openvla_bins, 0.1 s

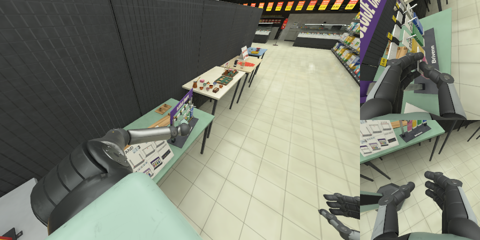R 425 253 336, -26 8 96, 89 -38 27, 21, tips 0 -20 145, 23 18 147, 0 19 146, -23 18 147. L 46 32 961, 10 -12 99, 75 66 1, 0, tips 0 6 144, 23 -2 144, 0 -9 146, -23 -3 146. Base. Head 44 41. Camera 892, 0 -76 -66

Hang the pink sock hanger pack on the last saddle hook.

128 128 128 128 128 128 43 128 128 128 128 128 128 128 128 128 128 128 128 123 126 130 128 128 128 0 128 128 128 128 128 128 128 128 128 128 128 128 128 128 128 128 128
